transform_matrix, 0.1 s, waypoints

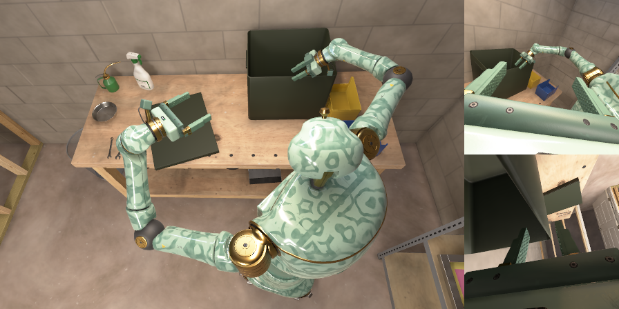R 474 -491 354, 54 53 -65, -71 71 0, 44. L 422 76 670, -10 -99 -7, -99 9 8, 110. Camera -69 326 1327, 39 -29 -87, -68 -73 -6
right matrix: -0.458 -0.708 0.538 0.474 -0.463 0.706 0.535 -0.491 -0.758 -0.004 -0.652 0.354; gripper: 0.044
left matrix: 0.072 -0.992 -0.100 0.422 -0.077 0.094 -0.993 0.076 0.994 0.079 -0.069 0.670; gripper: 0.110

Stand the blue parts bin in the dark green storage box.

right matrix: -0.456 -0.708 0.539 0.474 -0.466 0.706 0.533 -0.490 -0.758 -0.008 -0.652 0.345; gripper: 0.043
left matrix: 0.072 -0.992 -0.100 0.423 -0.076 0.094 -0.993 0.077 0.994 0.079 -0.069 0.670
